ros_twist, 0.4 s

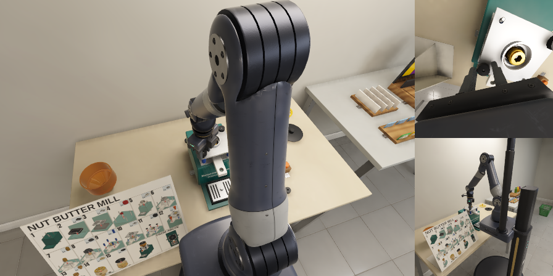R 411 22 221, 0 0 -100, 58 -81 0, 35. Base. Head -17 53. Camera 12 132 850, 58 -18 -79, -30 -96 0

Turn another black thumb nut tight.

twist: {linear: {x: -0.001, y: 0.000, z: -0.002}, angular: {x: 0.00, y: -0.01, z: 2.09}}
gripper: {position: 0.033}
cmd_vel: {linear: {x: 0.000, y: 0.000}, angular: {z: 0.000}}
head: {pan: 0.00, tilt: 0.00}
